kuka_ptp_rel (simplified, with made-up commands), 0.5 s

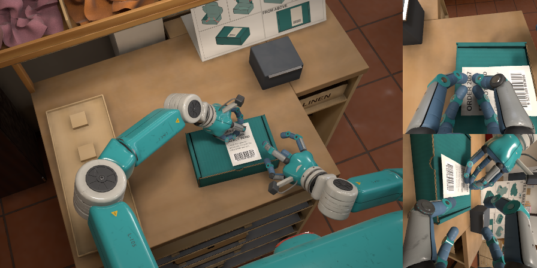R joints 32 28 -59 140 -13 -94 113, 399 -80 131, 87 22 -44, 45 -72 53, 59, tips 0 -36 123, 37 0 123, 0 36 123, -36 0 123. L joints 86 31 -92 73 -50 42 -102, 512 -26 83, -4 -64 -77, -75 -48 45, 14, tips 0 13 123, 14 0 123, 0 -14 123, -14 0 124. Torso joints 467. Base. Camera -1 225 1168, 43 -13 -89, -33 -94 -2

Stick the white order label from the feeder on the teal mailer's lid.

R: PTP_REL {A1 -7.65, A2 20.04, A3 26.23, A4 1.14, A5 41.65, A6 27.64, A7 -9.54}
R: GRIP(59.7)
R: SET_ring({ring_x -1.0, ring_y 0.0, ring_z 0.1})
L: PTP_REL {A1 0.02, A2 0.06, A3 0.02, A4 0.05, A5 0.02, A6 0.02, A7 0.00}
L: GRIP(41.1)
